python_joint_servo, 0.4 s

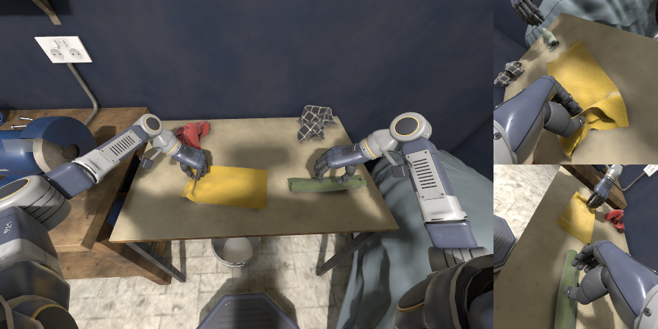R joints 64 54 -58 86 83 -98 -63, 456 -286 900, -1 0 -100, 25 97 0, 40, tips 15 19 125, 21 74 125, 4 74 125, -12 75 122, -28 77 109. L joints 35 72 -89 55 113 -75 -86, 541 148 826, 0 -2 -100, 17 99 -2, 1, tips 14 -30 124, 19 -44 123, 4 -46 125, -13 -47 121, -27 -49 109. Torso joints 547. Base. Head -3 50. Camera 111 -5 1403, 64 -3 -77, -5 -100 0
right.servo_j([1.110, 0.935, -1.009, 1.503, 1.454, -1.719, -1.096])
right.gripper.move(0.040)
right.move_thumb(0.015, 0.019, 0.125)
right.move_index(0.021, 0.074, 0.125)
right.move_middle(0.004, 0.074, 0.125)
right.move_ring(-0.012, 0.075, 0.122)
right.move_little(-0.028, 0.077, 0.109)
left.servo_j([0.605, 1.258, -1.545, 0.965, 1.969, -1.318, -1.506])
left.gripper.move(0.001)
left.move_thumb(0.014, -0.030, 0.124)
left.move_index(0.019, -0.044, 0.123)
left.move_middle(0.004, -0.046, 0.125)
left.move_ring(-0.013, -0.047, 0.121)
left.move_little(-0.027, -0.049, 0.109)
torso.move(0.547)
base.move(0.000, 0.000, 0.000)
head.move(-0.054, 0.872)

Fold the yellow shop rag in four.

right.servo_j([1.111, 0.933, -1.010, 1.504, 1.453, -1.718, -1.098])
right.move_thumb(0.015, 0.019, 0.124)
right.move_little(-0.027, 0.077, 0.109)
left.servo_j([0.588, 1.352, -1.564, 1.080, 1.943, -1.296, -1.329])
left.gripper.move(0.000)
left.move_thumb(0.017, -0.050, 0.118)
left.move_index(0.019, -0.036, 0.120)
left.move_middle(0.004, -0.041, 0.123)
left.move_little(-0.027, -0.050, 0.109)
